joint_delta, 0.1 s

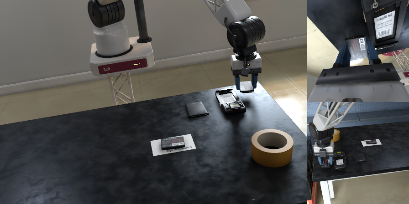R joints -30 30 21 84 0 45 40, 833 473 43, 0 0 -100, -18 -98 0, 45. Camera 1891 95 636, -87 4 -49, 12 99 -13

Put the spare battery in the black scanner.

R521485498507500510434489
